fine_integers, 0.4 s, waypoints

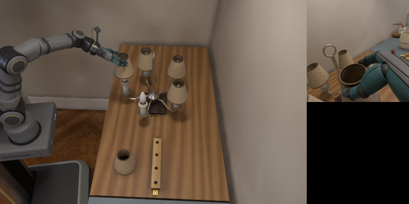R 547 207 332, 77 29 -57, 36 -93 1, 61, tips 13 7 104, 18 80 107, 3 79 105. Base. Camera 563 -802 1165, 9 65 -76, 99 -13 1
54735,20734,33179,-26014,-4814,-13677,6053,1293,659,10445,1760,8018,10663,329,7926,10521,0,0,0

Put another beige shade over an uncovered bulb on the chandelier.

54700,20822,27391,-25943,-4774,-13736,4569,1322,1318,10427,1764,7997,10667,357,7282,10517,-14,-13,2
